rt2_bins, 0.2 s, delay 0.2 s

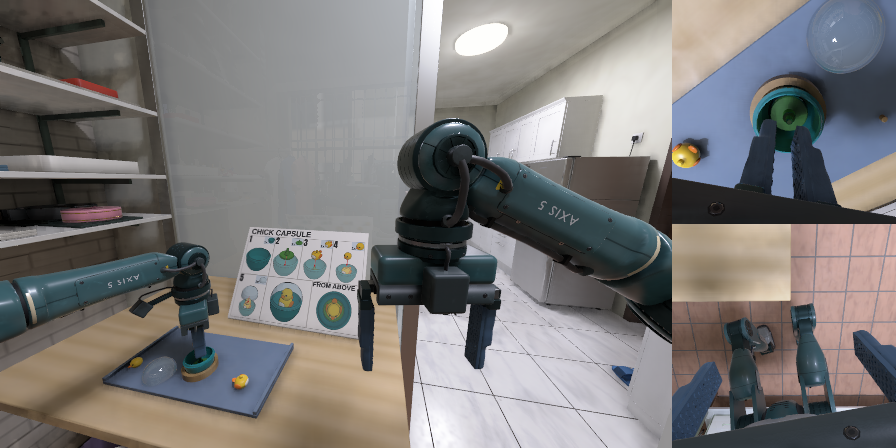R 337 -102 1058, 0 0 -100, 0 -100 0, 110. L 566 290 883, 0 0 -100, 87 50 0, 15. Base. Camera 122 -2 1248, 98 -2 -19, -2 -100 0

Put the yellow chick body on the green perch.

0 128 128 128 128 128 128 0 120 108 129 128 128 184 221 128 128 128
